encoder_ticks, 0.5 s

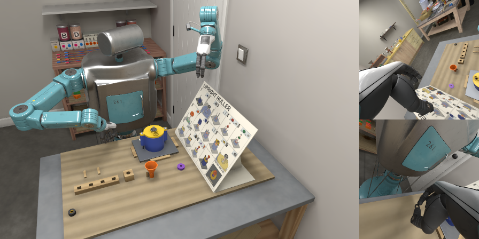R joints 90 51 -84 123 113 -71 -60, 347 -128 64, 0 0 -100, -60 80 0, 3, tips 18 34 106, 19 59 108, 7 44 65. L joints 125 41 -50 77 89 -110 11, 520 262 449, 0 1 -100, -86 50 0, 68, tips 15 -5 124, 23 -88 126, 7 -88 125. Torso joints 204. Base. Camera 1429 -211 881, -77 32 -55, 38 93 1
3076,2628,1092,3449,3331,1241,1363,3,18,34,106,19,59,108,7,44,65,3474,2513,1475,2925,3063,794,2170,68,15,-5,124,23,-88,126,7,-88,125,204,0,0,2048

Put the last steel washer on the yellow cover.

3161,2354,1116,3206,3423,1110,1276,0,18,37,104,19,55,106,6,44,65,3476,2513,1475,2924,3063,794,2170,68,15,-5,124,23,-88,126,7,-87,125,204,0,0,2048
